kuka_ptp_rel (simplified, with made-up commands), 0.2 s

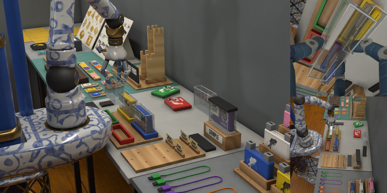R joints -56 6 -20 126 4 49 33, 322 200 199, -3 1 -100, 100 0 -3, 43, tips 0 -34 147, 22 16 145, -22 16 145. Torso joints 548. Base. Camera -233 -1471 780, 35 87 -35, 92 -39 -4

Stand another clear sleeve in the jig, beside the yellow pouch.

PTP_REL {A1 -3.00, A2 4.38, A3 0.59, A4 2.67, A5 3.26, A6 -6.01, A7 0.90}
GRIP(27.9)
